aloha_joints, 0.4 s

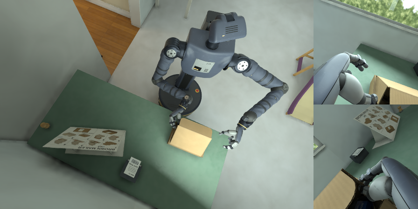R joints 15 14 -55 116 -56 -87 149, 525 -75 896, 93 28 -23, 29 -96 0, 1, tips 18 38 124, 25 54 127, 7 54 127, -10 43 56, -22 42 51. L joints 41 75 -48 121 43 -30 101, 557 235 982, 35 -74 -58, -92 -37 -9, 67, tips 15 -6 124, 24 -88 125, 7 -87 125, -10 -41 66, -21 -39 60. Torso joints 635. Base. Camera 719 -231 1981, -29 -1 -96, -22 97 5
[0.721, 1.310, -0.844, 2.117, 0.747, -0.529, 1.762, 0.69, 0.015, -0.006, 0.124, 0.024, -0.088, 0.125, 0.007, -0.087, 0.125, -0.010, -0.041, 0.066, -0.021, -0.039, 0.060, 0.260, 0.240, -0.958, 2.019, -0.976, -1.524, 2.602, 0.01, 0.018, 0.038, 0.124, 0.025, 0.054, 0.127, 0.007, 0.054, 0.127, -0.010, 0.043, 0.056, -0.022, 0.042, 0.051, 0.635, 0.000, 0.000, 0.000]

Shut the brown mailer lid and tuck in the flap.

[1.003, 1.254, -0.931, 1.988, 1.340, -0.732, 1.095, 0.69, 0.015, -0.006, 0.124, 0.024, -0.088, 0.125, 0.006, -0.088, 0.125, -0.010, -0.041, 0.066, -0.021, -0.039, 0.060, 0.259, 0.249, -0.958, 2.020, -0.960, -1.512, 2.598, 0.00, 0.016, 0.058, 0.116, 0.022, 0.043, 0.123, 0.006, 0.044, 0.122, -0.010, 0.043, 0.056, -0.021, 0.042, 0.051, 0.635, 0.000, 0.000, 0.000]
